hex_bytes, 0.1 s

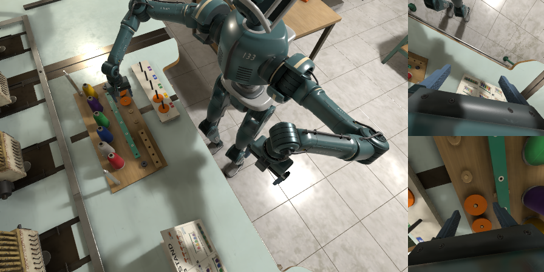R -404 1009 746, 0 100 0, -89 0 -46, 74. L 201 683 240, 0 100 0, 68 0 -74, 110. Base. Camera 1068, 2 89 46, 100 -3 0

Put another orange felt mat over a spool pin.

7F77FA85A80080080052C800800800800800800000800800800
